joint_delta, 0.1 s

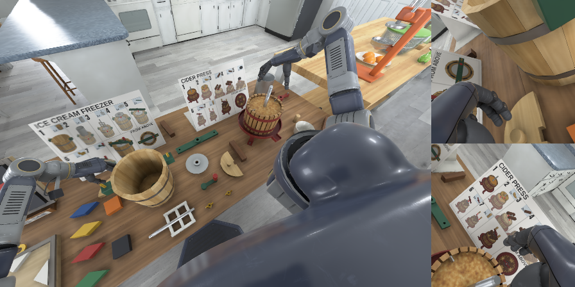R joints 80 79 -47 64 86 -97 -45, 441 -550 323, 0 0 -100, 90 43 0, 96, tips 15 -12 123, 21 106 124, 4 106 125, -13 107 122, -28 104 102. L joints 44 58 -70 58 88 -77 -74, 551 224 70, 0 0 -100, -21 98 0, 32, tips 15 -23 124, 24 -70 126, 6 -70 125, -10 -41 66, -22 -39 59. Torso joints 559. Base. Head -32 54. Camera 95 -40 670, 49 -31 -81, -54 -84 0

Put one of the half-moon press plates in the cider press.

Rt500500500 L498497500495499503495501t500500500i500500500m500500500r500500499l500500500
